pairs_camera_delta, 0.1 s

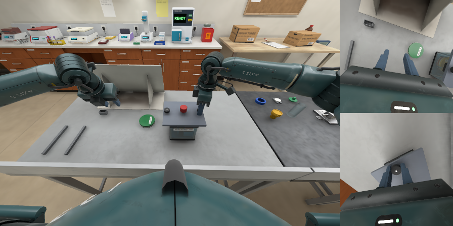R 137 -13 514, -1 71 71, -26 68 -68, 25. L -247 -40 484, -2 32 95, 100 -4 4, 40. Base. Camera 495, 0 -70 -71

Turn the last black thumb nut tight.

R: position x=-1 y=+0 z=+0 rotation rx=+0.0 ry=-0.7 rz=-0.7 grip=+10 | base forward=+0 left=+0 turn_left=+0.0
